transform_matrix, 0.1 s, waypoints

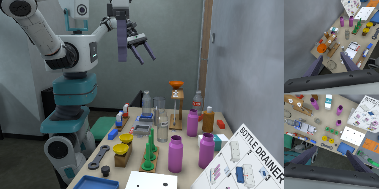R 312 -401 418, 0 0 -100, 0 -100 0, 128. L 437 98 344, 47 -45 -76, -83 -51 -21, 76. Base. Camera 337 -1082 483, 5 96 -28, 100 -6 -1
right matrix: 1.000 -0.001 0.000 0.312 -0.001 -1.000 0.001 -0.401 0.000 -0.001 -1.000 0.418; gripper: 0.128
left matrix: 0.291 -0.833 0.471 0.437 -0.732 -0.510 -0.451 0.098 0.616 -0.213 -0.758 0.344; gripper: 0.076
base: 0.000 0.000 0.000

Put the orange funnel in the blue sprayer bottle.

right matrix: 1.000 -0.001 0.000 0.311 -0.001 -1.000 0.000 -0.402 0.000 0.000 -1.000 0.419
left matrix: 0.463 -0.720 0.516 0.438 -0.530 -0.692 -0.490 0.113 0.711 -0.046 -0.702 0.329
base: 0.000 0.000 -0.001
